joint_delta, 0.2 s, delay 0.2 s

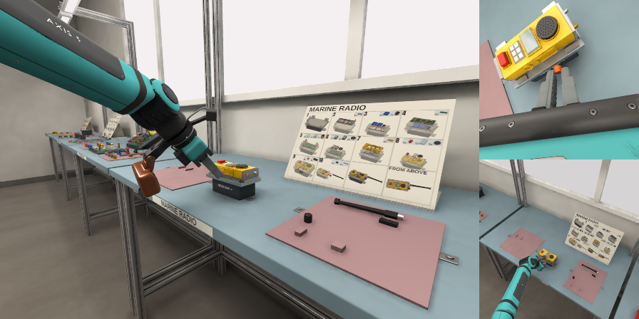R joints -30 -13 121 -33 39 -113, 597 216 78, 67 -2 -74, -23 -96 -18, 10. Camera 277 -254 216, 64 75 -18, 76 -65 -1

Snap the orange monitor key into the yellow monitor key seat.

R472516501467452360490
